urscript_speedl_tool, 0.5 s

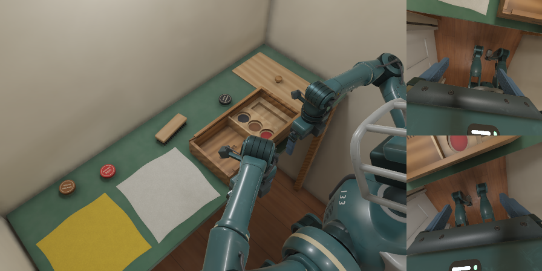R 300 876 638, 0 100 0, 79 0 62, 110. L 107 807 410, 0 100 0, 79 0 62, 110. Base. Camera 1013, -1 80 60, 100 2 0

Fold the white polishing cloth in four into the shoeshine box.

speedl(in_tool([0.000, 0.000, 0.000, 0.00, 0.00, 0.00]), a=5) # right
rq_move(0) # right
speedl(in_tool([0.000, 0.000, 0.000, 0.00, 0.00, 0.00]), a=5) # left
rq_move(0) # left
set_base([0.259, 0.099, 0.124])
